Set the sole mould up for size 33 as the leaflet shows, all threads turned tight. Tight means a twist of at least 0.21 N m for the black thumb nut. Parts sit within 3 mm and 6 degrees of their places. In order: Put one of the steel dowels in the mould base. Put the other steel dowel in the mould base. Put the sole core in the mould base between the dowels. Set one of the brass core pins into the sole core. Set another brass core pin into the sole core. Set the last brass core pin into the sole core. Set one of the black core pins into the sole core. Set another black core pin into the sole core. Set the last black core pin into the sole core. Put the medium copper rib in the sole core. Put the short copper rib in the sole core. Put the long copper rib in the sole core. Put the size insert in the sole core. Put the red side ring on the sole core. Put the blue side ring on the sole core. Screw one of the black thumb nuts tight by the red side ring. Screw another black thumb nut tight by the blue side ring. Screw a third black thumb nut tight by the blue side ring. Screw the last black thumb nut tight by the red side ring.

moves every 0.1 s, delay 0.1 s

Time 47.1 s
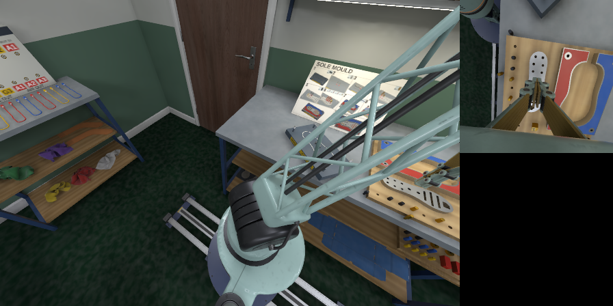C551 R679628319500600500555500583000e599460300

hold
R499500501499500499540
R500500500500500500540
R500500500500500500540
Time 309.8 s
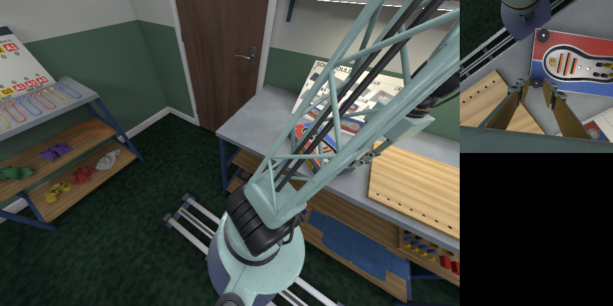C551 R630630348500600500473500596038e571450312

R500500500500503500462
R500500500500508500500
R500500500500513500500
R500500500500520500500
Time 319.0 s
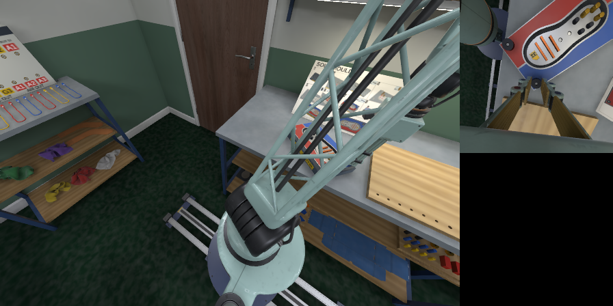C551 R630630348500600500559500581028e571450313

R500500500500541500500
R500500500500541500500
R500500500500541500500
R500500500500541500500
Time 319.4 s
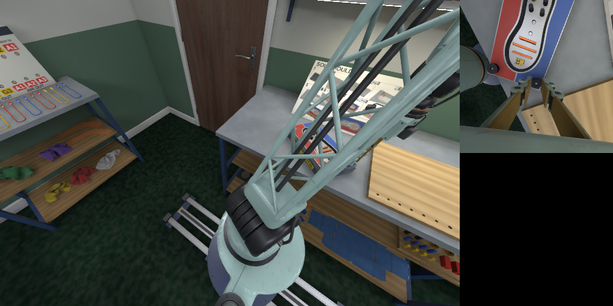C551 R630631348500600500597500523028e571450313

R500500500500540500500
R500500500500539500500
R500500500500539500500
R500500500500539500500
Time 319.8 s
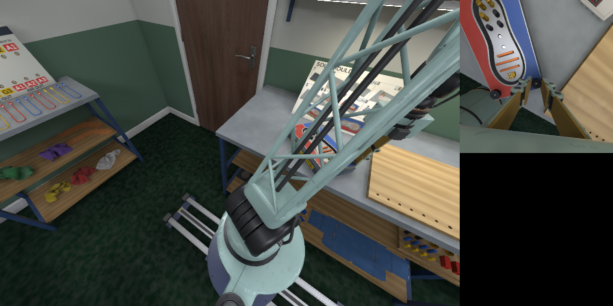C551 R630631348500600500595500470028e571450313

R500500500500539500500
R500500500500539500500
R500500500500539500500
R500500500500539500500
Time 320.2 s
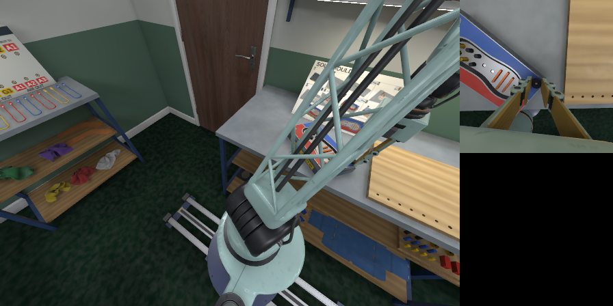C551 R630631348500600500562500421028e571450312

R501500500500539500500
R501500500500539500500
R501500500500539500500
R500500500500539500500
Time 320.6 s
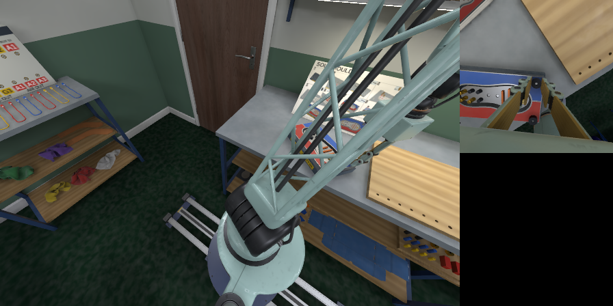C551 R630631348500600500506500400028e571450312

R500500500500539500500
R501500500500539500500
R501500500500538500500
R501500500500539500500
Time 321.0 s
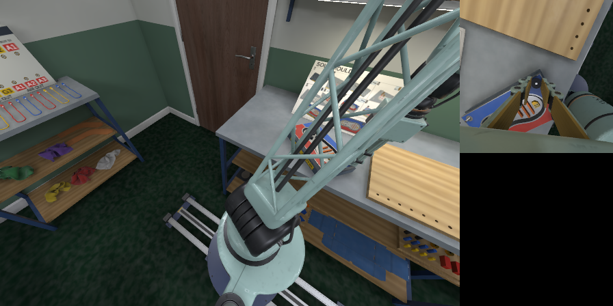C551 R630631348500600500449500414028e571450312

R501500500500540500500
R501500500500541500500
R501500500500541500500
R500500500500541500500
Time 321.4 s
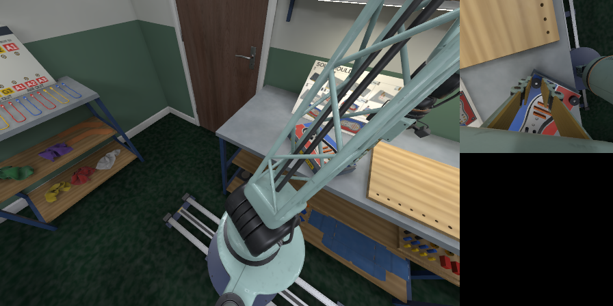C551 R631631348500600500409500459028e571450313

R500500501500541500500
R500500501500541500500
R501500500500542500500
R500500500500498500500
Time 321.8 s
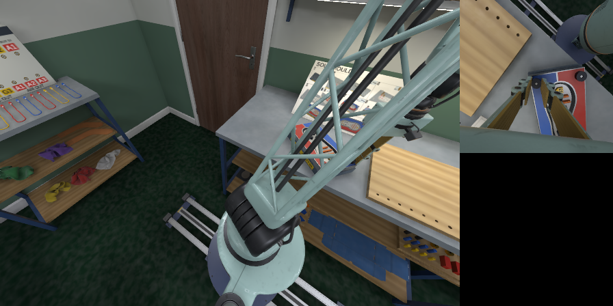C551 R630631348500600500402500519027e571451313

hold
hold
hold
hold
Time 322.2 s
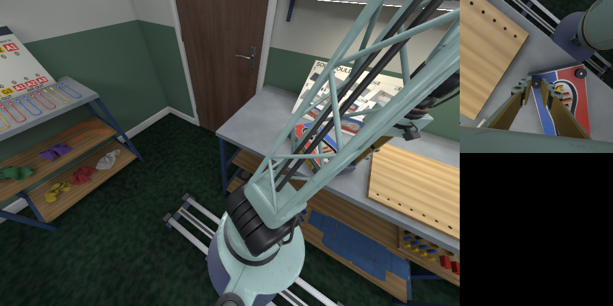C551 R630631348500600500401500510026e571451313

R500500500500500500510
R500500500500500500506
hold
hold
hold
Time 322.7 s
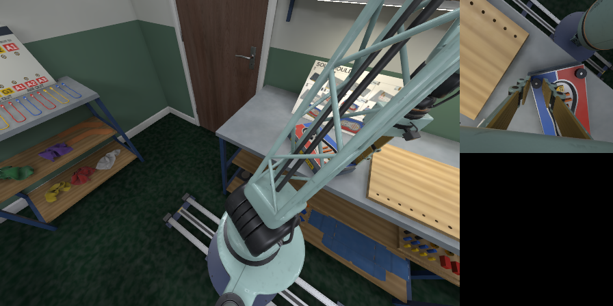C551 R630631348500600500401500510032e571451313

hold
R500490500
R503481499500499500500
R515481498500493500500
R529488498500487500500
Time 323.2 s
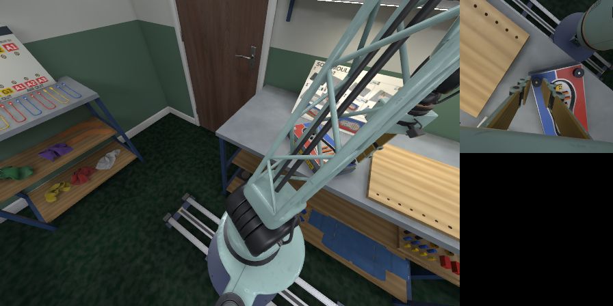C551 R632625348500600500400500508032e569449310

R538495496500484500500
R541500495500483500500
R542504496500482500500
R541503496500482499500
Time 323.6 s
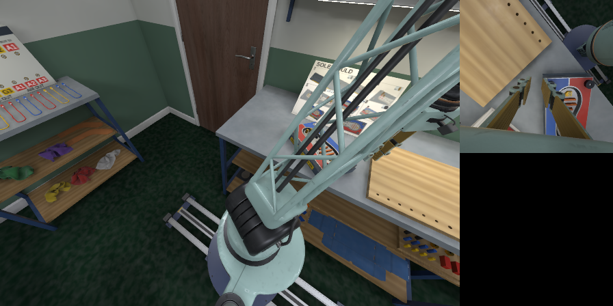C551 R648623347499600500401499484032e579453310

R542502496500482498500
R542503496500482498500
R541503495500482498500
R541503495500482498500
